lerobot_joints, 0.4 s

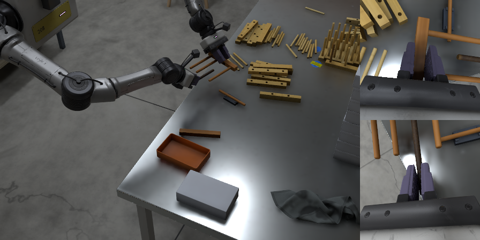R joints 70 7 -87 69 -98 35 -13, 609 149 94, 25 71 -66, 94 -33 0, 8. L joints 97 50 -130 92 29 -17 -102, 653 317 98, 72 -25 -64, -33 -94 -1, 19. Torso joints 283. Base. Camera 1299 -1108 1276, -37 61 -70, 87 49 -3
{"right_j1.pos": 70.1, "right_j2.pos": 6.9, "right_j3.pos": -87.1, "right_j4.pos": 69.4, "right_j5.pos": -98.5, "right_j6.pos": 35.1, "right_j7.pos": -13.3, "right_grip.pos": 9, "left_j1.pos": 97.2, "left_j2.pos": 49.9, "left_j3.pos": -130.2, "left_j4.pos": 91.9, "left_j5.pos": 28.5, "left_j6.pos": -16.7, "left_j7.pos": -102.5, "left_grip.pos": 21, "t1.pos": 282.7, "forward.pos": 0.0, "left.pos": 0.0, "turn_left.pos": 0.0}

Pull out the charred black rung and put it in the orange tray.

{"right_j1.pos": 70.1, "right_j2.pos": 7.3, "right_j3.pos": -87.2, "right_j4.pos": 69.7, "right_j5.pos": -98.5, "right_j6.pos": 35.2, "right_j7.pos": -13.3, "right_grip.pos": 0, "left_j1.pos": 96.9, "left_j2.pos": 49.7, "left_j3.pos": -129.9, "left_j4.pos": 92.0, "left_j5.pos": 28.4, "left_j6.pos": -16.9, "left_j7.pos": -102.3, "left_grip.pos": 0, "t1.pos": 282.7, "forward.pos": -3.5, "left.pos": 100.8, "turn_left.pos": 1.1}
